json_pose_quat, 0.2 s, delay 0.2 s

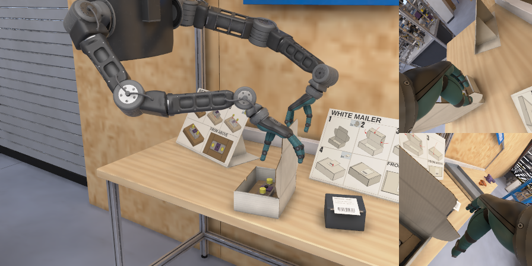R 655 16 238, 9 -2 -100, 91 42 8, 96, tips 15 -12 123, 21 106 124, 4 106 125, -13 107 122. L 547 326 234, 17 -9 -98, 94 31 13, 26, tips 15 -27 125, 21 -67 126, 4 -68 125, -13 -68 122. Base. Camera 1344 -1138 758, -63 71 -31, 75 66 -2
{"right": {"position": [0.655, 0.016, 0.238], "rotation": [0.045, 0.540, 0.840, 0.018], "gripper": 0.096, "thumb": [0.015, -0.012, 0.123], "index": [0.021, 0.106, 0.124], "middle": [0.004, 0.106, 0.125], "ring": [-0.013, 0.107, 0.122]}, "left": {"position": [0.547, 0.326, 0.234], "rotation": [0.094, 0.585, 0.805, 0.014], "gripper": 0.026, "thumb": [0.015, -0.027, 0.125], "index": [0.021, -0.067, 0.126], "middle": [0.004, -0.068, 0.125], "ring": [-0.013, -0.068, 0.122]}, "base": [0.000, 0.000, 0.000]}

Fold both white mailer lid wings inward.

{"right": {"position": [0.645, 0.014, 0.237], "rotation": [0.004, 0.594, 0.805, 0.000]}, "left": {"index": [0.021, -0.068, 0.125]}}
